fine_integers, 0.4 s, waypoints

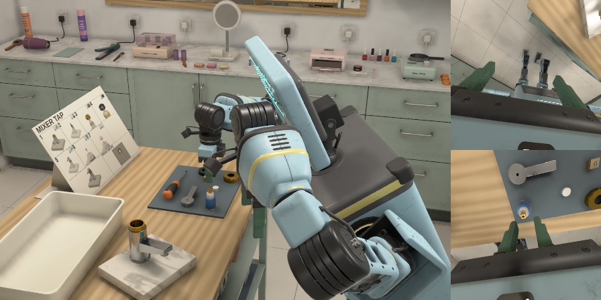R 338 -412 985, 1 1 -100, -39 -92 -1, 30. L 324 168 1212, 0 0 -100, 0 -100 0, 110. Base. Camera 516 1082 1825, -13 -89 -45, -99 16 -1
33762,-41200,98468,-30714,6229,-125,3032,32442,16840,121223,31397,3,-3,11000,0,0,0

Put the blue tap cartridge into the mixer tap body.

34181,-40749,94620,-30766,6453,-122,3032,32439,16837,121222,31396,0,-6,11000,-4,-22,-1
